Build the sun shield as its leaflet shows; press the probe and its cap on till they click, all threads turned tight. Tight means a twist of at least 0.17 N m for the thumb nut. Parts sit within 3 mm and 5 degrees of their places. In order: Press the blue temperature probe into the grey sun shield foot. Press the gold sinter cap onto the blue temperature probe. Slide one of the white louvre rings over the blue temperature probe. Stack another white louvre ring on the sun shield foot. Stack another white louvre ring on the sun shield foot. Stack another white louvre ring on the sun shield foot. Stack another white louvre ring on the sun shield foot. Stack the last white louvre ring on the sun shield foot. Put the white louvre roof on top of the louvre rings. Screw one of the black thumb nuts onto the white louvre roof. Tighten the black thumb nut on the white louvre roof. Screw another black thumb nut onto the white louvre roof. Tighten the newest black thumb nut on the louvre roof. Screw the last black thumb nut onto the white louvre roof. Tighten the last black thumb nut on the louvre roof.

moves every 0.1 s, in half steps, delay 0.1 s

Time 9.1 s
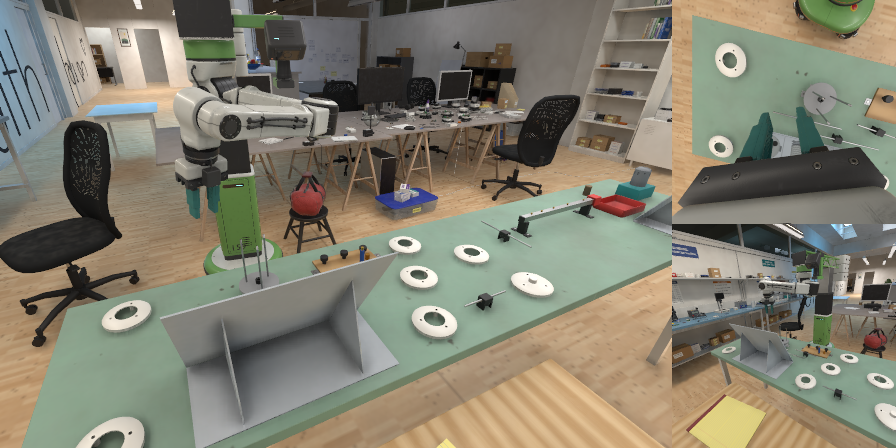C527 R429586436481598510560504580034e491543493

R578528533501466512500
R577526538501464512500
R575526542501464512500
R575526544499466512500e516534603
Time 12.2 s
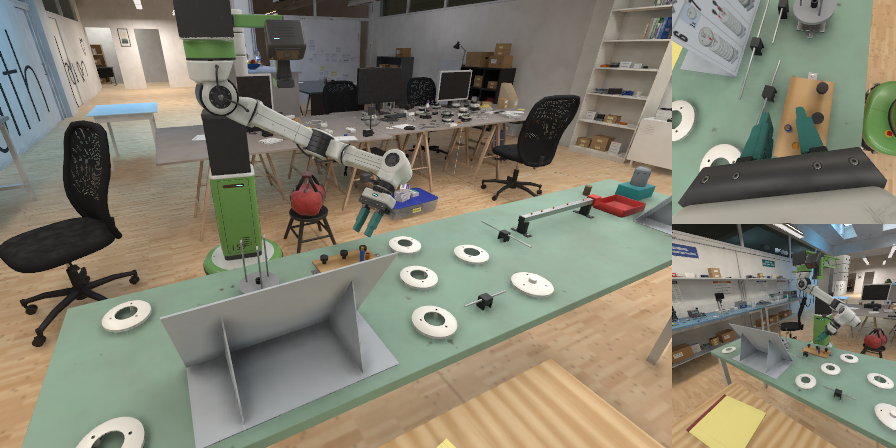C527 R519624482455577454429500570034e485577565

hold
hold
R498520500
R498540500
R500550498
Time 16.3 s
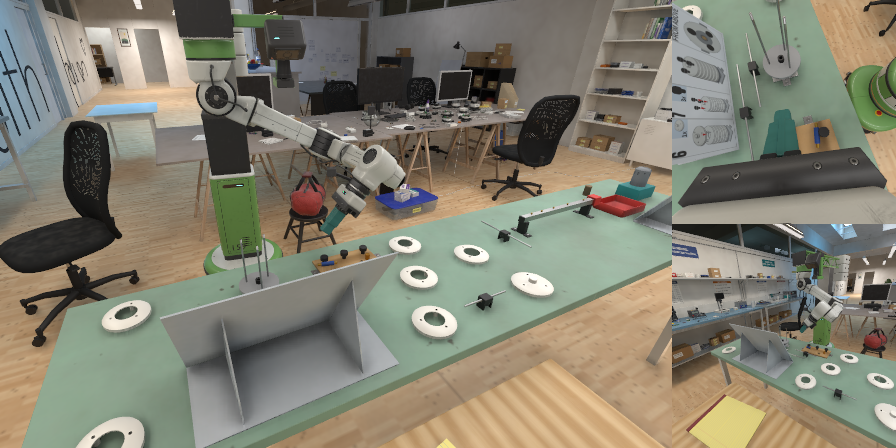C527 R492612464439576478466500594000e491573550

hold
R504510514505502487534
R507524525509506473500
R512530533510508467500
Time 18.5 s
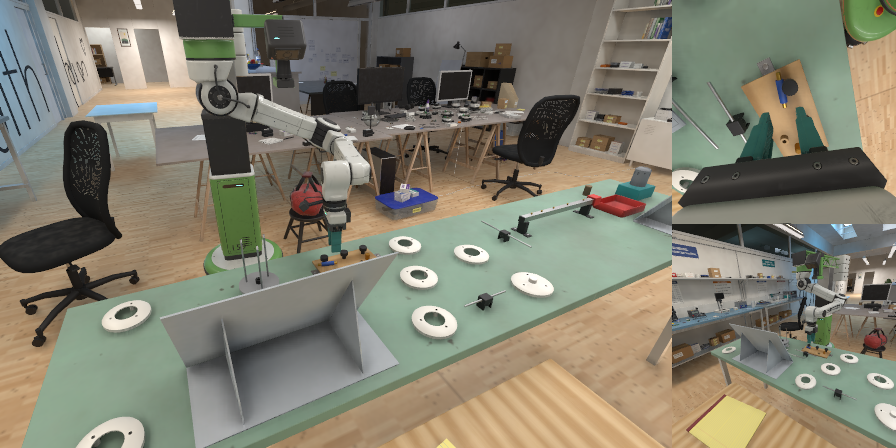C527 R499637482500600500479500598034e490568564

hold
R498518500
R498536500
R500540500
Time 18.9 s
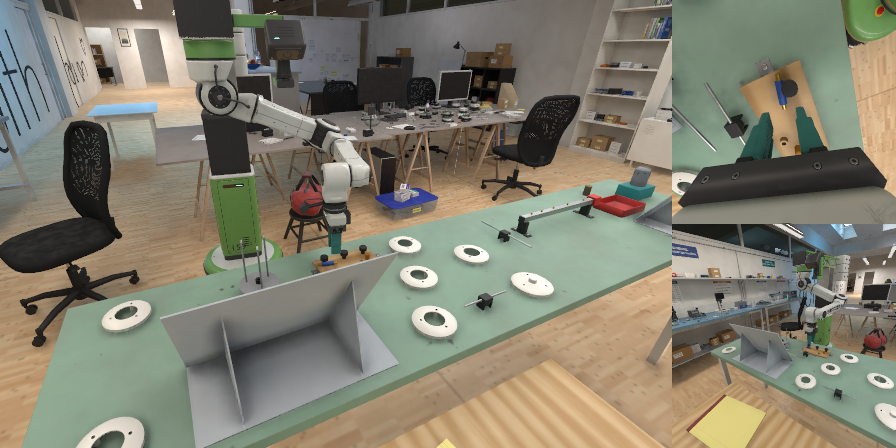C527 R499641482500600500479499598034e489570563

R502536500
R500532500
R500528500
R500526500
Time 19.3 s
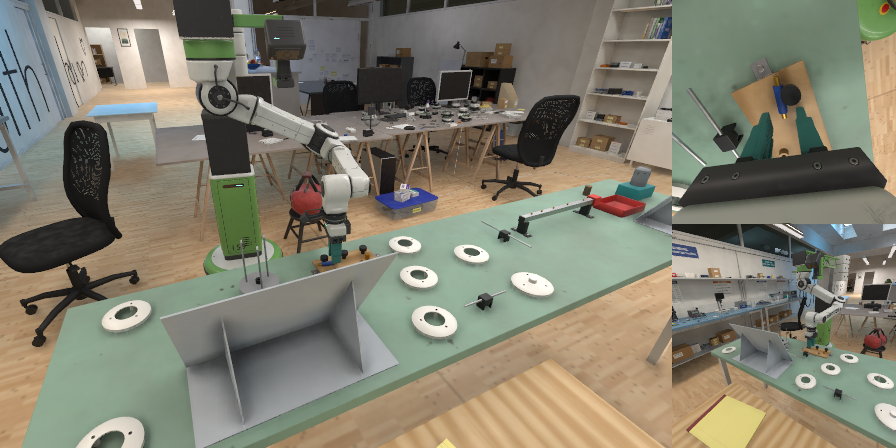C527 R499648482500600500479500598034e488574563

R500526500
R500516500
hold
hold
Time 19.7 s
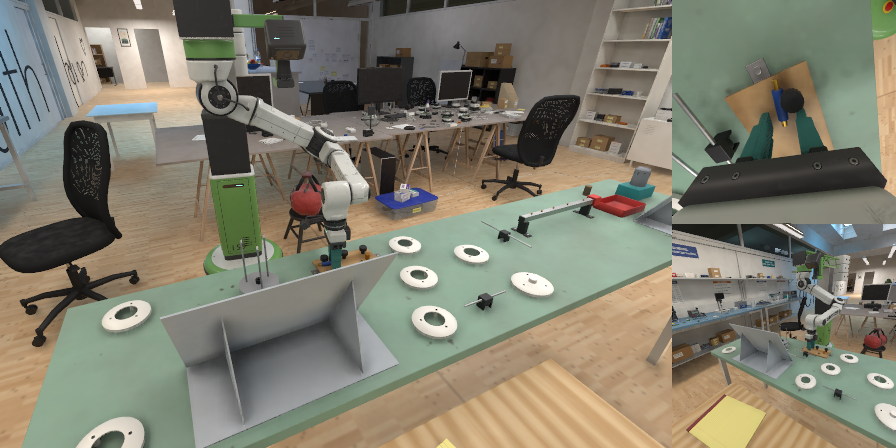C527 R499652482500600500479500598034e487575562

R498498500498500500466
hold
R500500500
hold
hold
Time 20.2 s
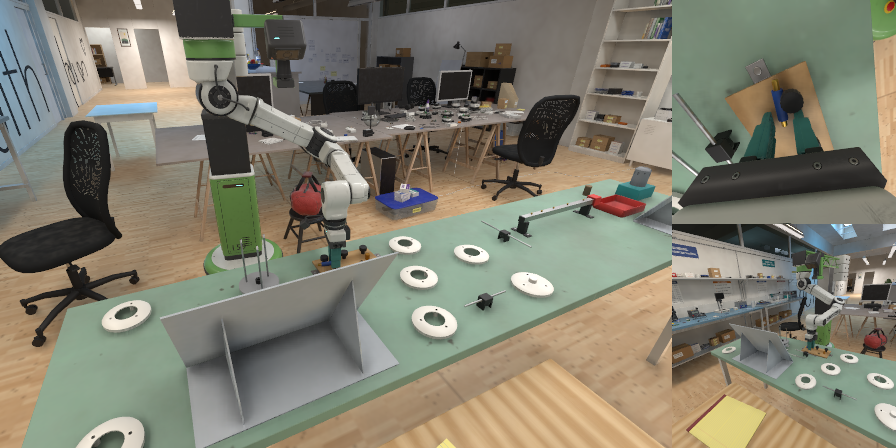C527 R499652482500600500479500598019e487576563

hold
hold
hold
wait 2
R501500492
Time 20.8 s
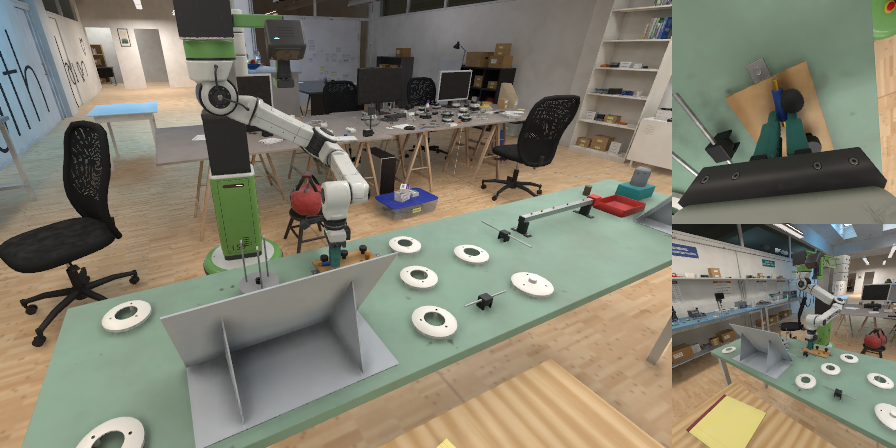C527 R499652482500600500479500598013e487576563

R504498485500504500500e510492483
R510498485500514500500
R515498488500524498500
R517498492500530498500
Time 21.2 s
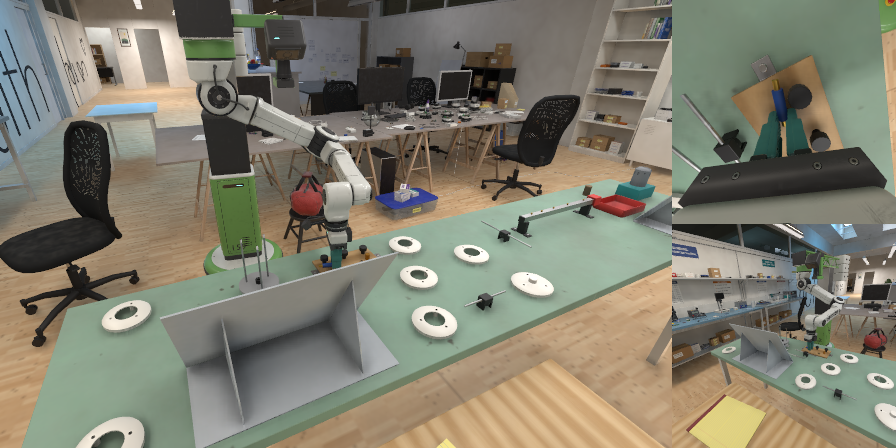C527 R501651479500600500489500599013e489574559

R519496494500534500500
R517496494500534500500
R517498494500534500500
R518498496500534500500
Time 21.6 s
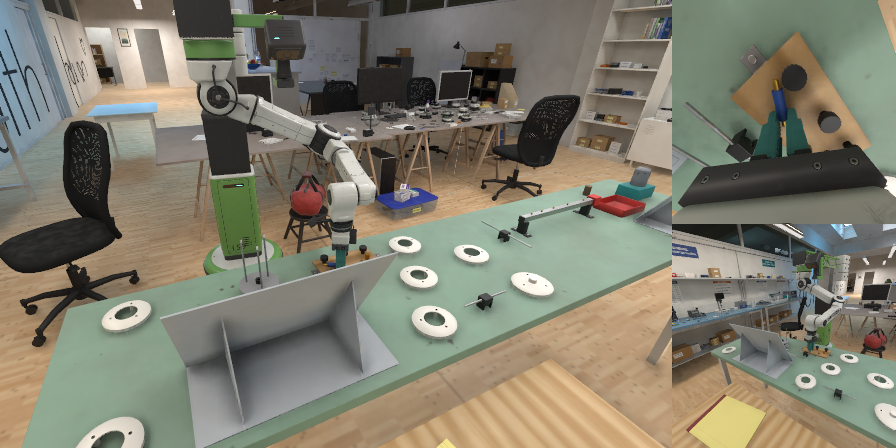C527 R505651478500600500514500599013e491571557

R519498494500530500500
R517502492500520500500
R515504492500512500510
R507502495500504500508e505494491
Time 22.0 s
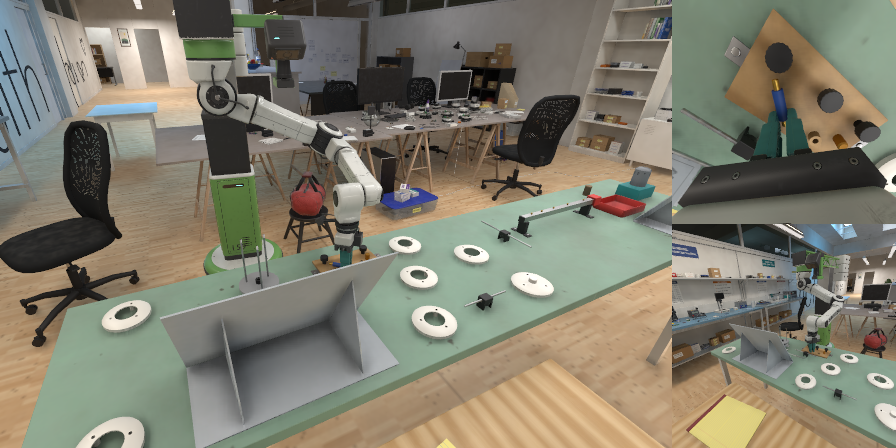C527 R509651476500600500531500595013e492570554

hold
R500500500
hold
hold
hold
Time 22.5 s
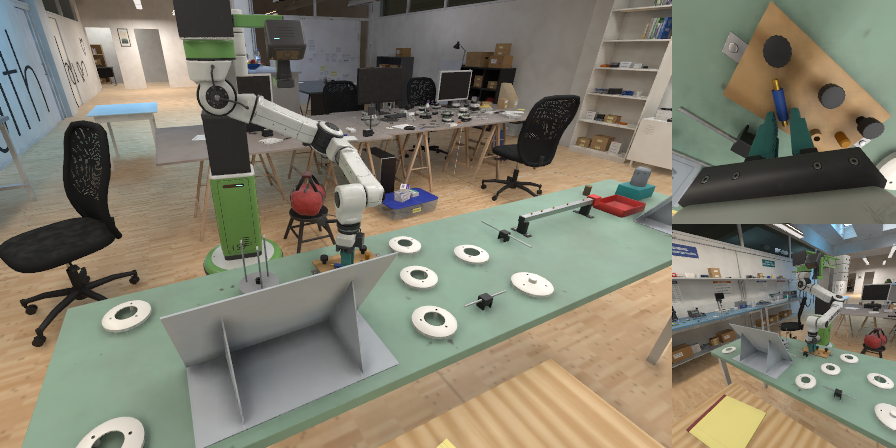C527 R509652476500600500530500595021e492569554

hold
R500480500500500498513
R498464500499500494500
R496462502494500483500
R490470503491500471500
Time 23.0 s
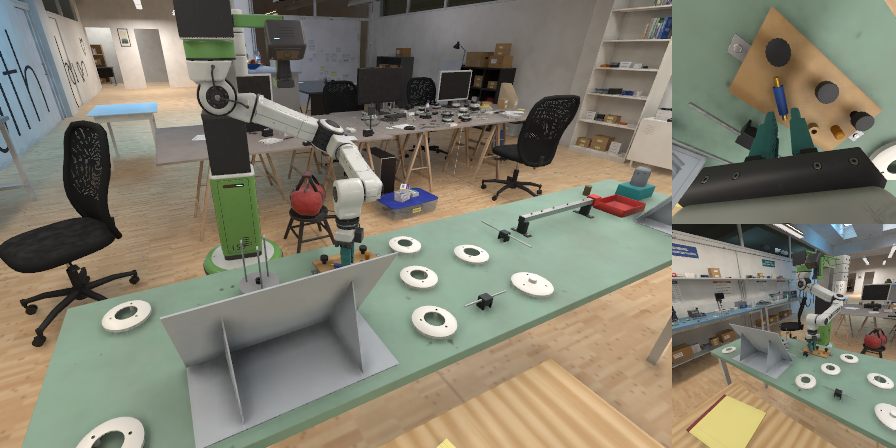C527 R509646476506600498531500595027e493567557

R489478505490500465500
R490486503490500465500
R490490503488500465500e495494523
R488490503488500465500e492500521
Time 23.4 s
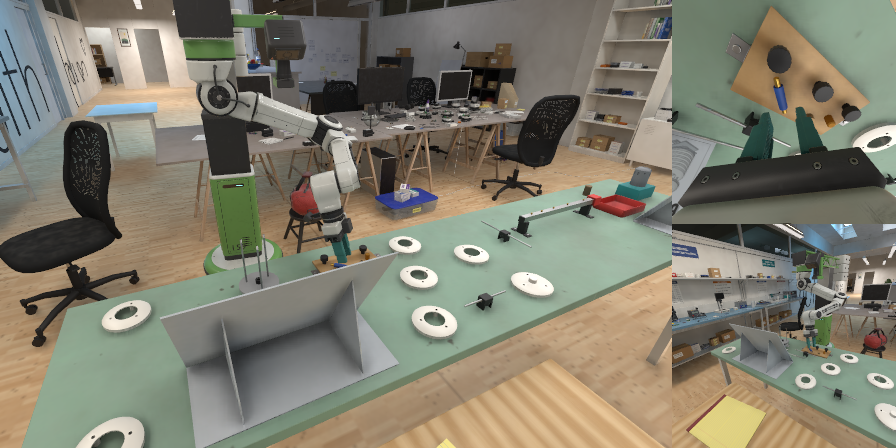C527 R507642477532594490531500595034e491565563

R488490503490500465500
R488490503490500465500
R488490503490500467500
R490490503491500471500
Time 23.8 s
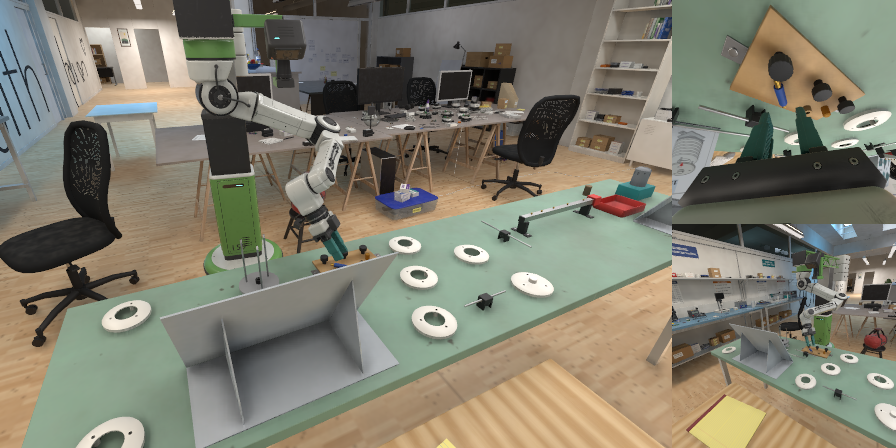C527 R504640478555582482531500595034e489568567

R494492503494500481500
hold
hold
hold
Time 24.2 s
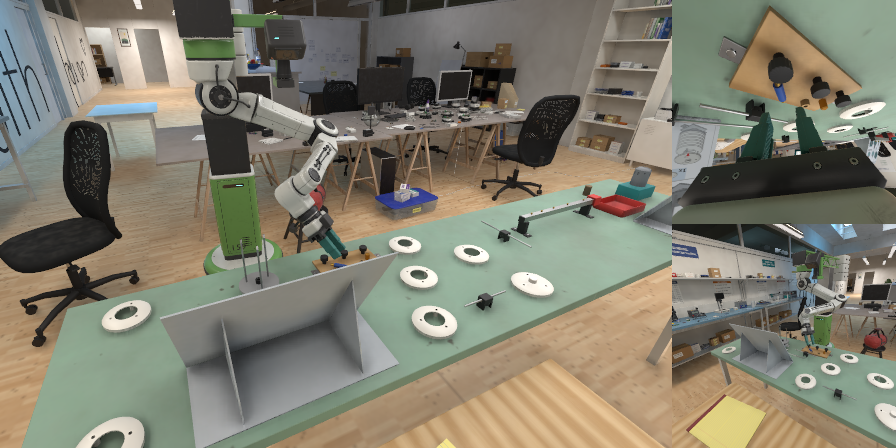C527 R503639478561576480531500595034e488570567

R498516500
R496530500
R496532500
R498528502e497510492
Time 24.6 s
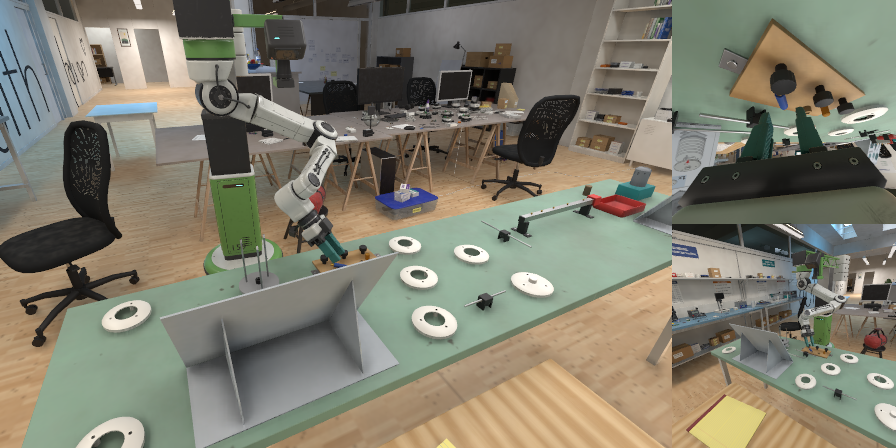C527 R503644478561576480531500595034e487573567

R500528500
R500524500
R498514500
hold
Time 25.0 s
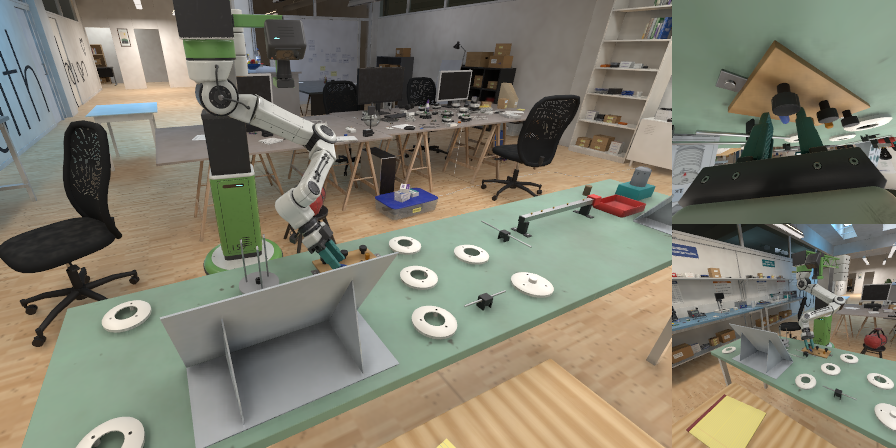C527 R503649478561576480531500595034e486574566

R500500500
R500500500500500500466
hold
hold
hold
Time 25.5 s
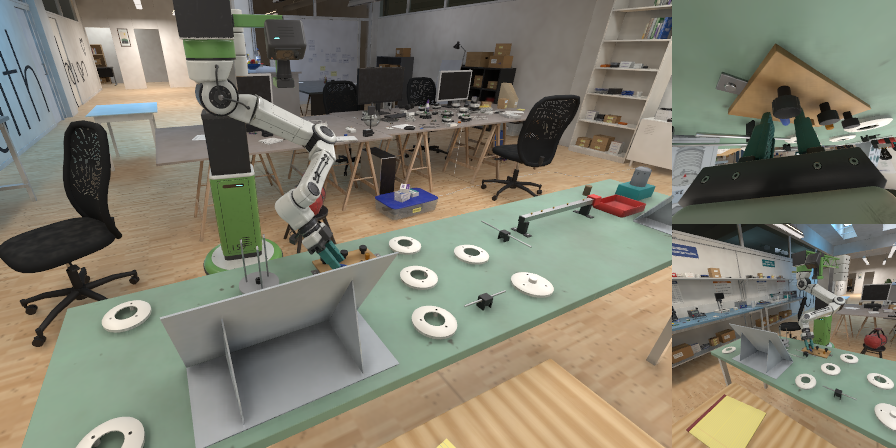C527 R503649478561576480531500595021e486575566

hold
hold
hold
hold
R500480500
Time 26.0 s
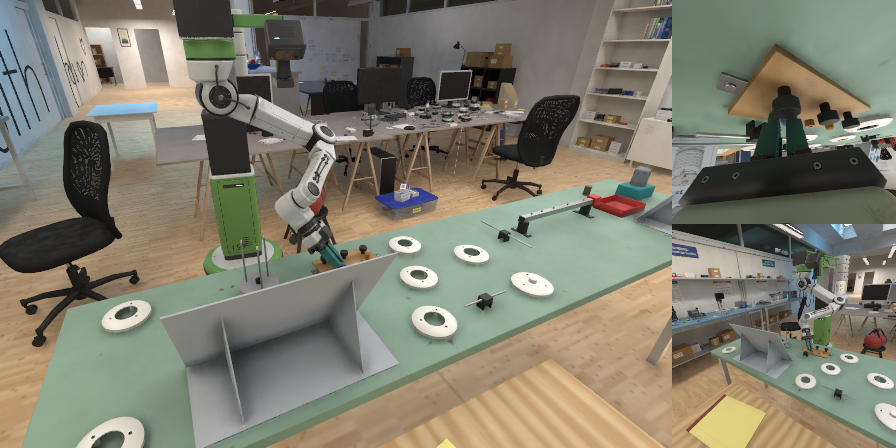C527 R503649478561576480531500595013e486575566

R500458500500498502500
R498436496503498506500
R493424491504498514500e522460496
R486434483505498524500e524460485
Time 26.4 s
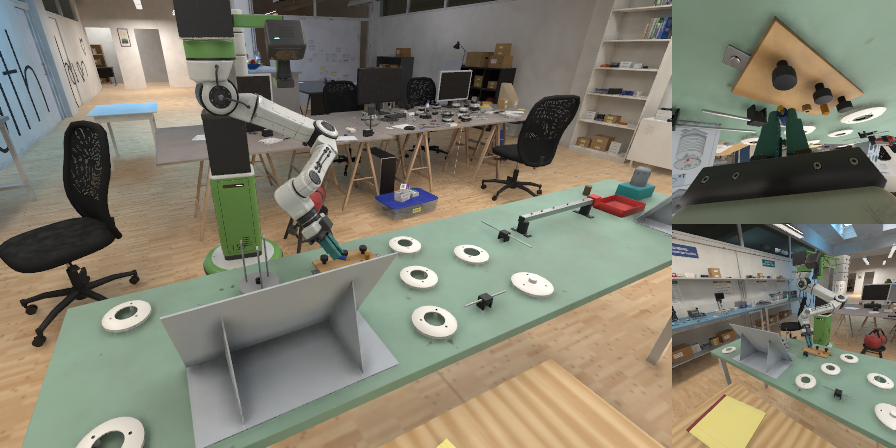C527 R502637477558580482530500596013e489569566

R481452478506496532500e521472475
R479466472506496536500
R477474472506496538500
R477478474506496538500
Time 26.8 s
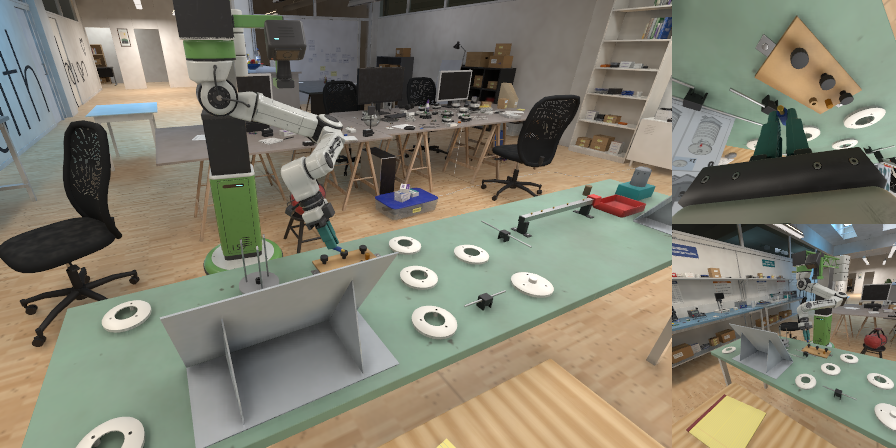C527 R497628472536592487526503596013e493564560

R477480474506496536500
R477480474506496536500
R477480472506496536500
R477480474508496537500
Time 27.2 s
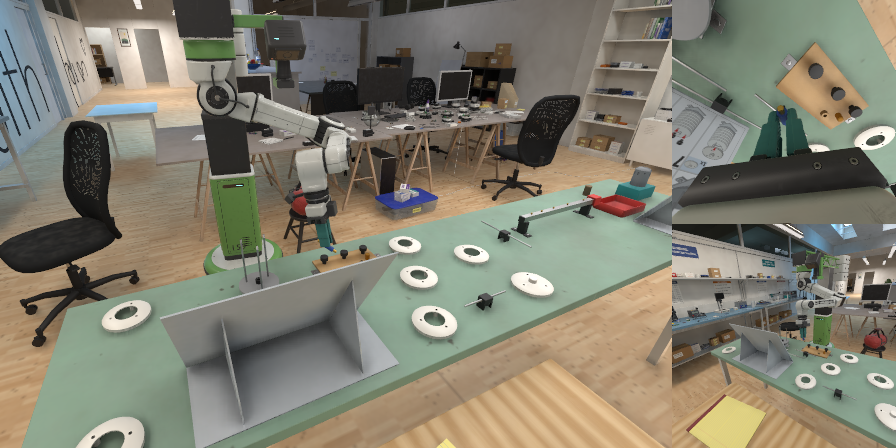C527 R492624466510599493522505597013e494565553

R475478475508496537500e507498459
R475478475506496536500
R477476474506496536500
R477476472506496536500
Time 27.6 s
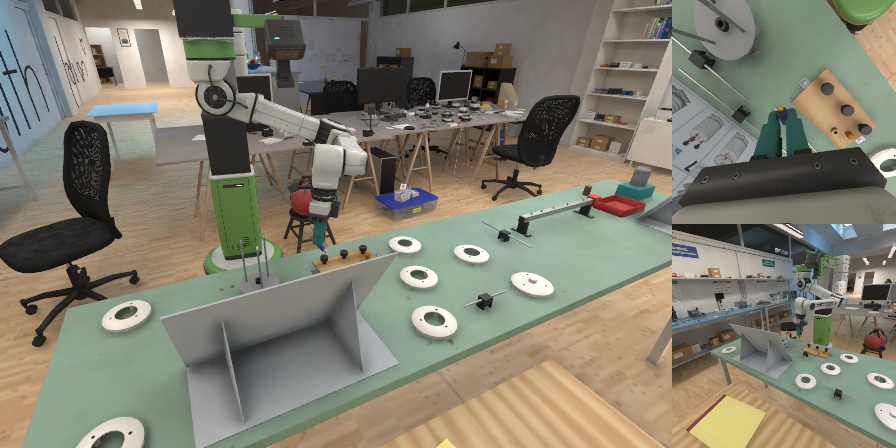C527 R487619461482598499518504598013e495566544

R477474472506496536500
R477474474506496536500
R477474474506496536500
R477474472508496535500
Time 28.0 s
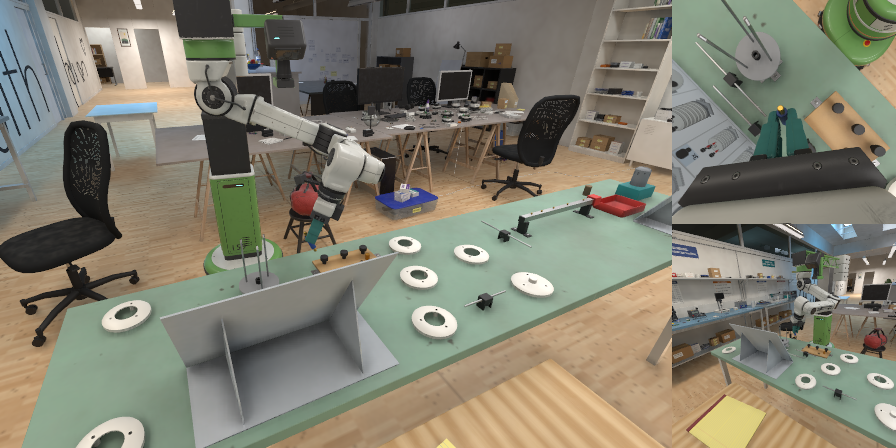C527 R482613455457590503514504599013e495568535

R475474473508496535500e497504456
R475476475506496538500e502492462
R473478475506496536500e500494464
R463488476506496534500e490514467
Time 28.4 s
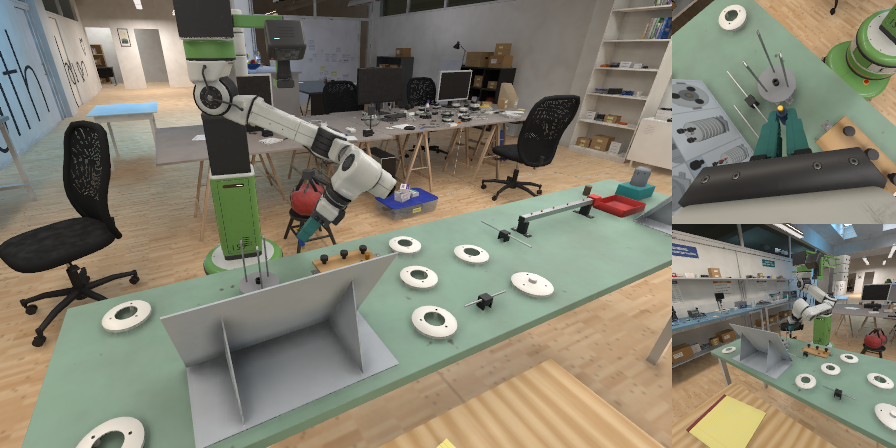C527 R477608449434575506510501599013e494567526

R449502480505496530500
R439526491504498518500
R434546502
R432554506500500502500
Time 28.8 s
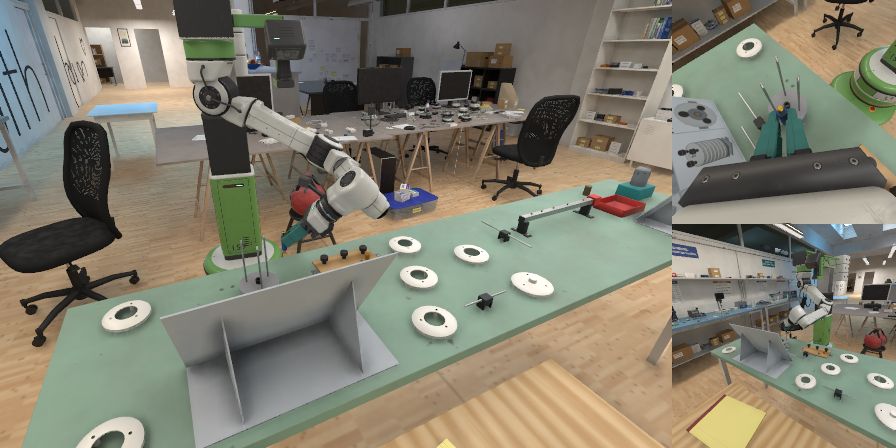C527 R464613447424565507509500600013e490576523

R434554505e478542517
R436554503e480536514
R442550505
R462544504
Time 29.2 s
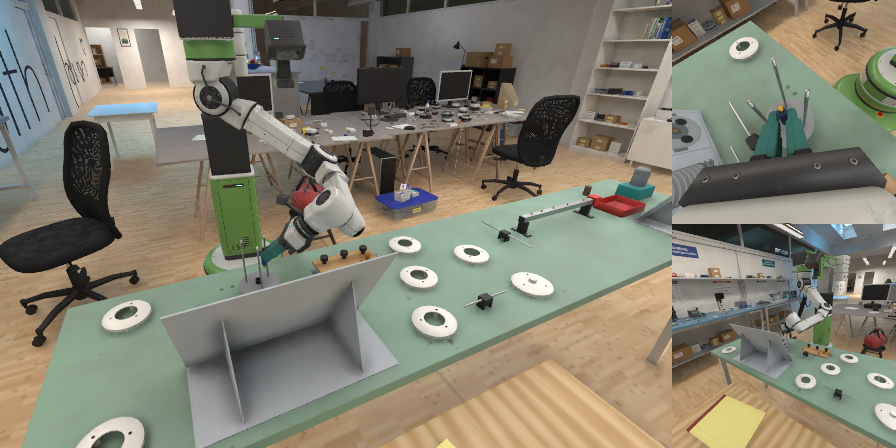C527 R450625448424564507509500600013e485584526

R482534502
R494520501
hold
hold
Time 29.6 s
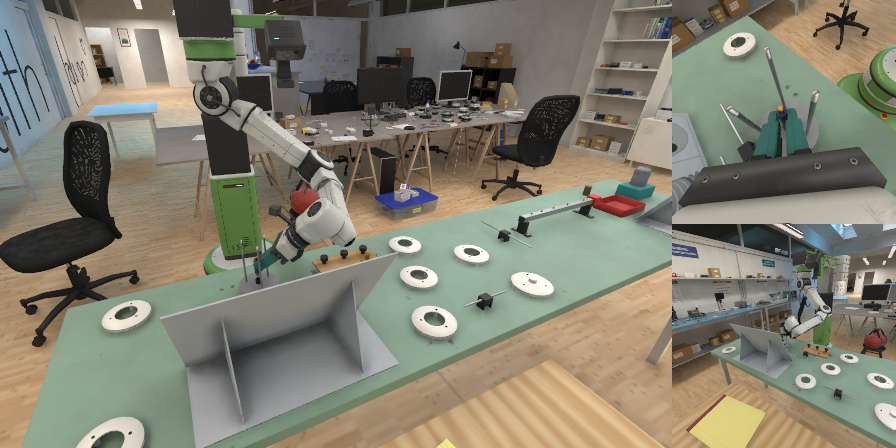C527 R448630448424564507509500600013e483587526

hold
R500506500
R502514500
R500518500
R500516500
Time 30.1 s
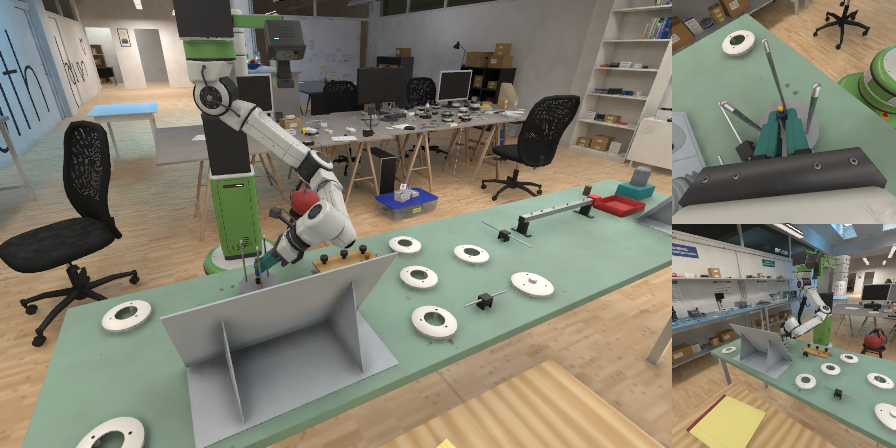C527 R448632448423564507509500600013e483588526

R500514500
R500516500500498498500
R500518500
R500522500
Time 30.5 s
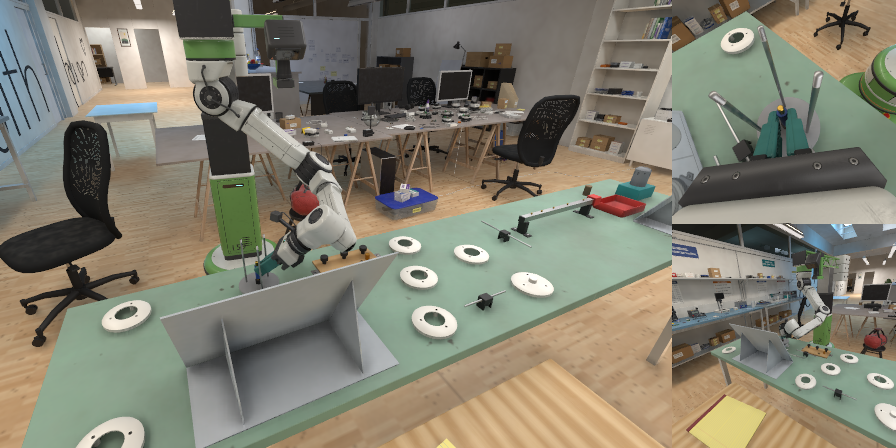C527 R448634448423563506508500600013e482589526

R500520500500500496500
R500512500
R500504500
R500496500
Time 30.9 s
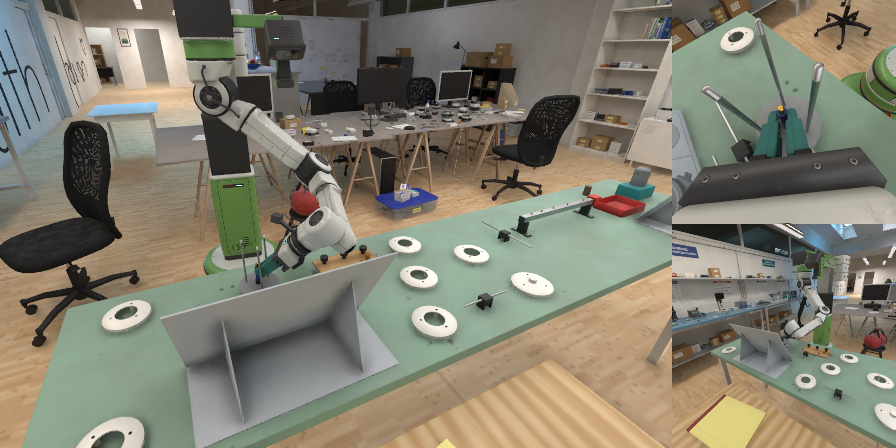C527 R448635448423563507508500600013e482589526

R500494500
hold
hold
R500496500500500502510
R500498500500500502508
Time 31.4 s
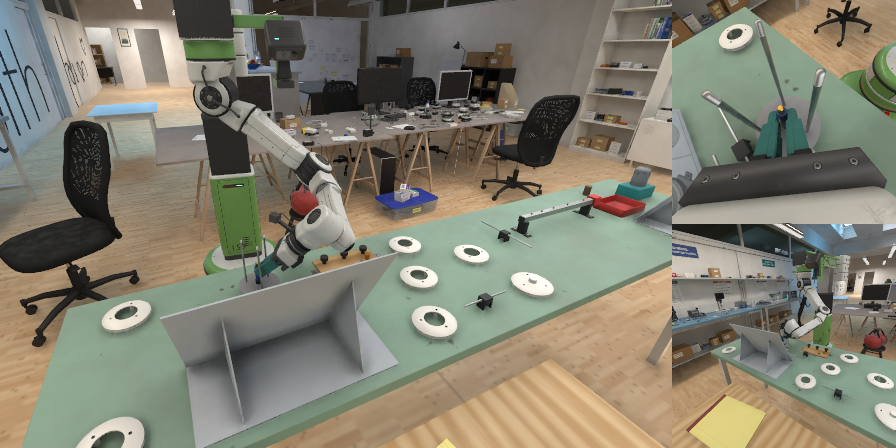C527 R448635448424565506508500600013e482589526

hold
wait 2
R500500500
hold
hold
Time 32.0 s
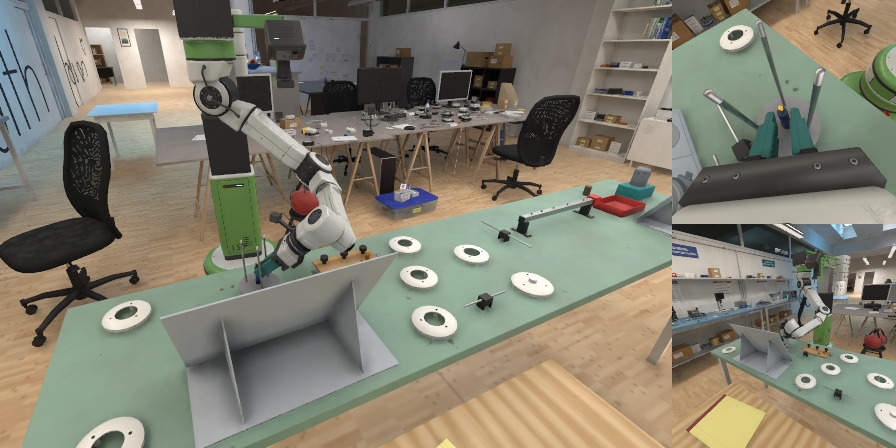C527 R448635448424564506508500600021e482589526

R506482501e508488501
R516464500e516478500
R540450497e522468496
R564440495e527458491
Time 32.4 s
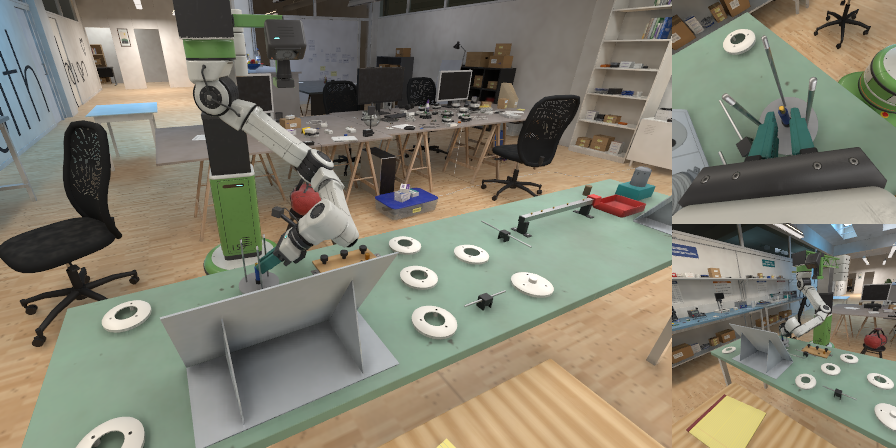C527 R452628448424564507508500600021e485585526

R578432493
R578434499500502500513
R569448526498512498500
R555464556498522496500e532440518
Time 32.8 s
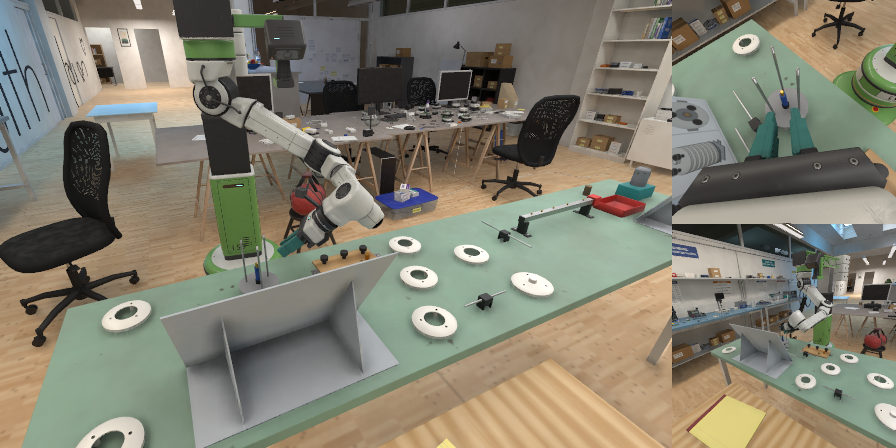C527 R469615449424565509512501599021e491575524

R531490581500530496500e534432536
R511510595500536496500e531434545
R501520600498538496500e525440545
R501520600498538496500e516454549
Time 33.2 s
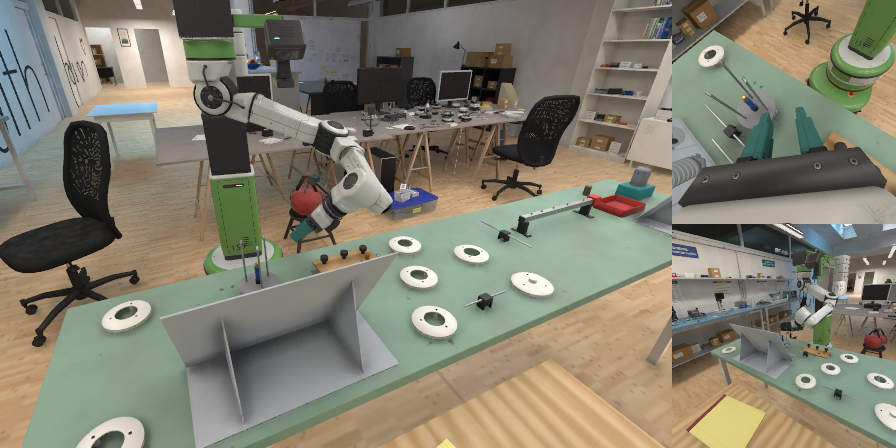C527 R473615469431567526536501593034e497561533

R505520594500538496500e512456537
R512520587500538496500e510460531
R525520576498538496500e506470521
R534520565498538496500e507464509
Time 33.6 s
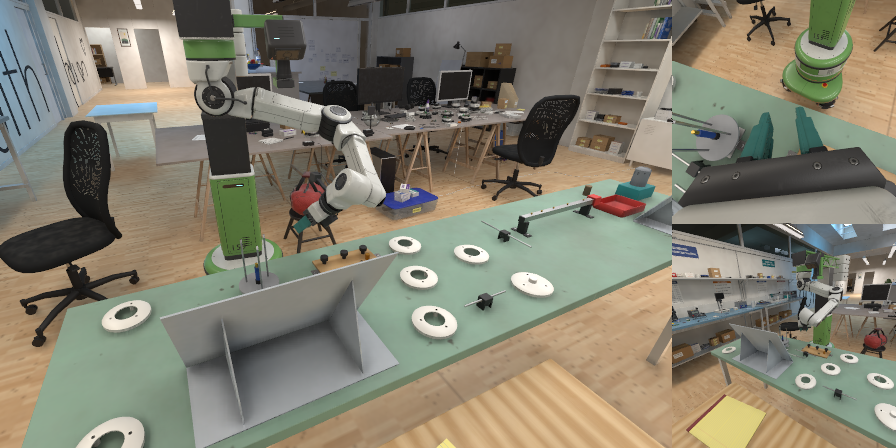C527 R476620488443570543561501579034e499553540

R546520549498536496500e509458491
R559518538498536496500e506470485
R569518524498538496500e502492482
R578520513496538496500e501496474
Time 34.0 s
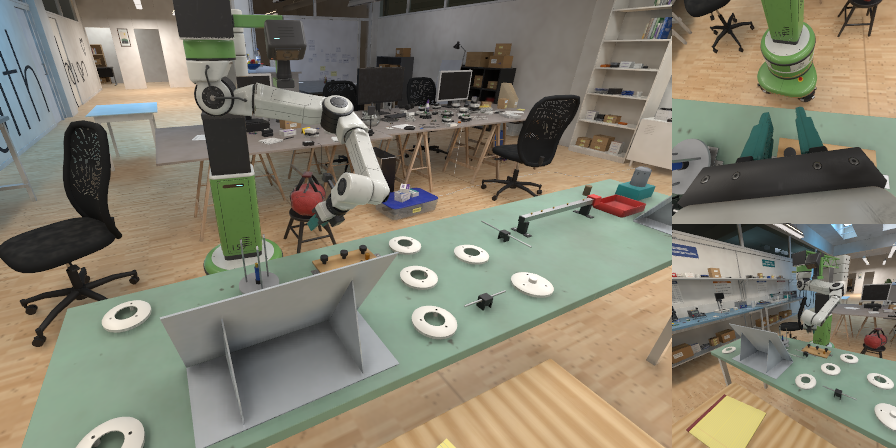C527 R488624496458572555580501560034e501547538

R589520500496538496500e500500464
R596520493496538496500
R599522489496538496500
R599522489495536494500
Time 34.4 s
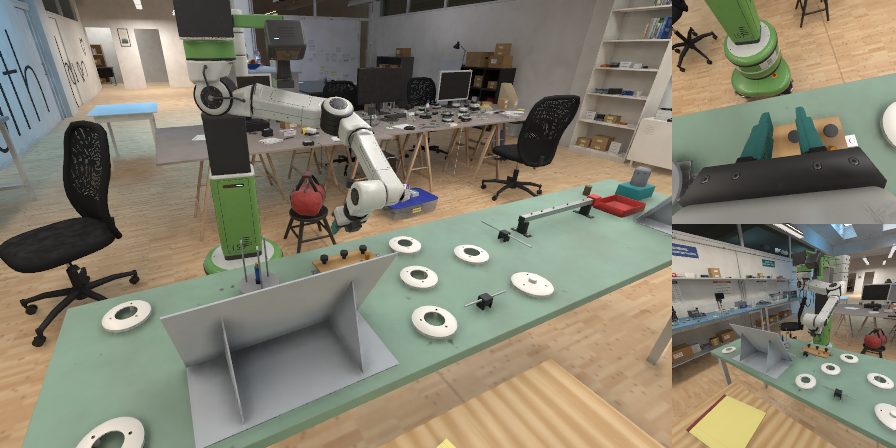C527 R509629496476574562594502535034e500547529

R591530490495534494500
R579540489496530496500
R549544492498520498500
R522540496498510498500
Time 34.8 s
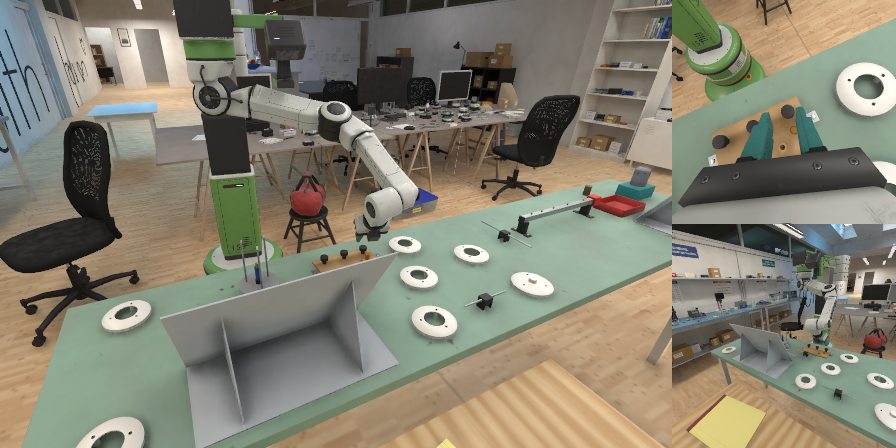C527 R525636494490576564599501515034e499551520

R506526499
hold
hold
hold
R498510498
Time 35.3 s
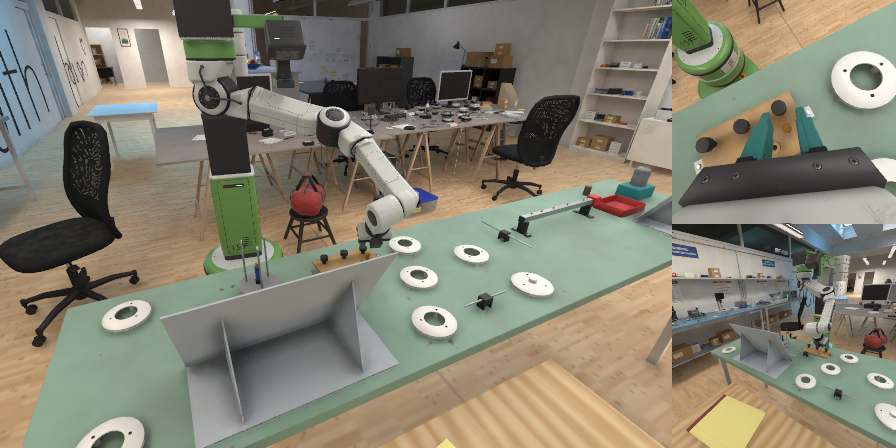C527 R526640493491577564599500513034e498553519

R498522496e494510487
R498528496
R500528500
R500528502
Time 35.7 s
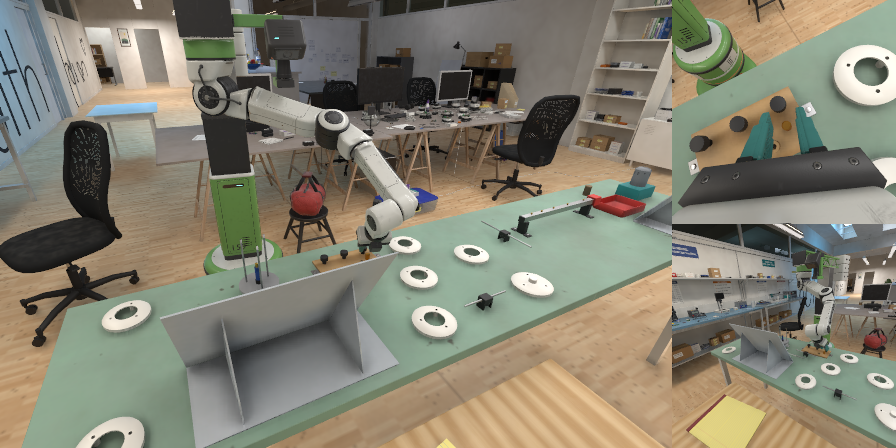C527 R525644493491577564599500514034e497556517

R500524500
R498514498
R500504500
hold
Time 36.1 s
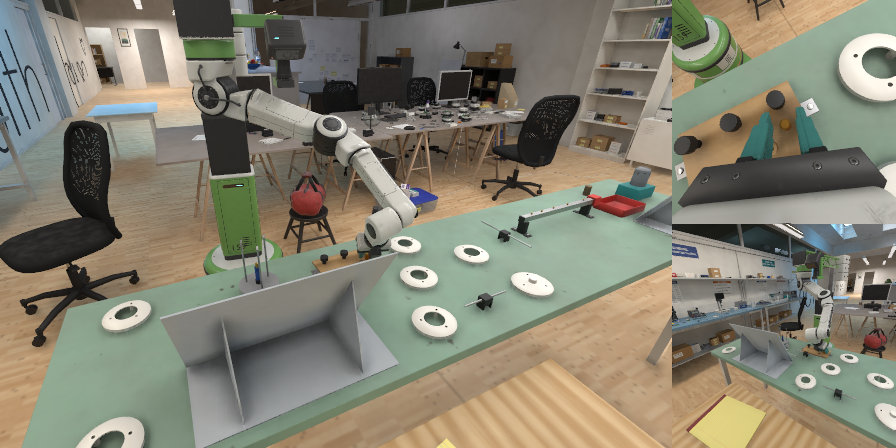C527 R525649493491577564599500513034e496559516

R500500500500500500466
hold
hold
hold
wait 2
